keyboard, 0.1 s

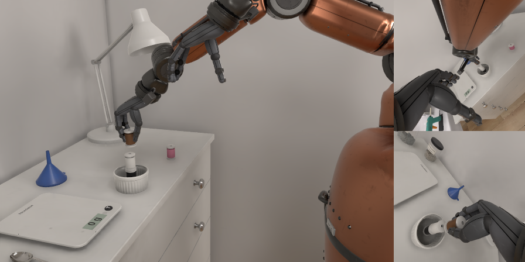R -174 294 864, 1 100 1, -96 0 29, 11, tips 12 25 104, 18 49 106, 3 49 106, -11 42 102. L 1 121 730, 0 100 0, 96 0 -29, 81, tips 13 10 103, 18 -89 104, 3 -89 105, -11 -90 102. Camera 1230, 0 31 95, 100 1 0

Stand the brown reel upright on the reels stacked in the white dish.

R> f3 s2 x11
